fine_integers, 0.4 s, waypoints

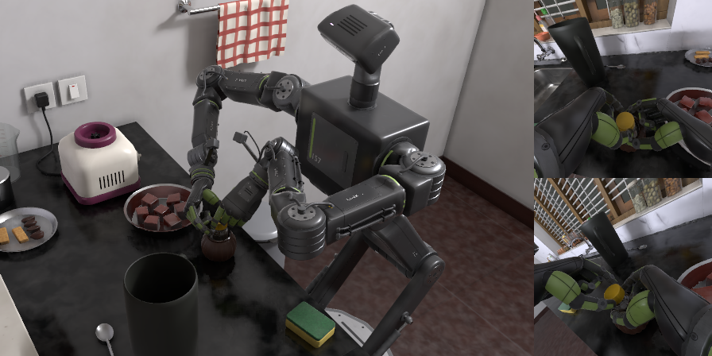R 356 -100 935, -14 90 -40, 99 16 1, 28, tips 15 17 125, 16 77 125, 6 44 74, -10 40 66, -21 39 59. L 353 -91 961, 20 -40 -89, -89 -45 0, 19, tips 15 -24 124, 16 -72 125, 7 -45 63, -10 -43 56, -22 -42 51. Camera 943 839 1870, -50 -64 -58, -81 58 6
35615,-10004,93508,-13610,-16054,-8946,2786,1535,1726,12456,1555,7669,12537,585,4355,7398,-997,4021,6597,-2136,3909,5949,35348,-9052,96081,24222,-14907,5707,1898,1545,-2447,12402,1554,-7216,12538,653,-4475,6293,-994,-4280,5599,-2187,-4193,5102

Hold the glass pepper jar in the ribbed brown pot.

35567,-9991,92788,-13648,-16022,-8966,831,1541,2545,12342,1557,6841,12420,585,4354,7283,-997,4021,6486,-2142,3909,5836,35325,-9074,96008,24222,-14915,5696,424,1650,-4391,11828,1783,-5194,12028,653,-4477,6284,-1005,-4305,5590,-2120,-4110,5168
